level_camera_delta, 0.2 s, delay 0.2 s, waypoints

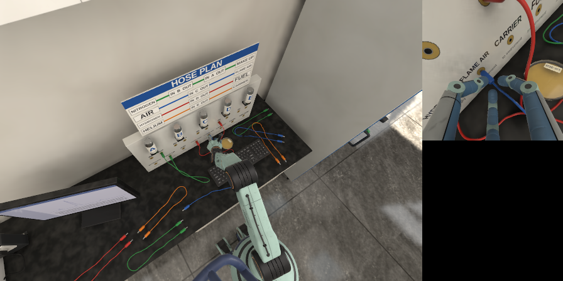R 23 1142 602, -12 61 78, 59 68 -44, 21, tips 0 -18 147, 17 10 147, -16 10 147. Base. Camera 1216, 1 89 46, 100 -1 0

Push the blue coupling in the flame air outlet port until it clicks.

R500500500501501500483t500510500i493496500m508495500 B500500500
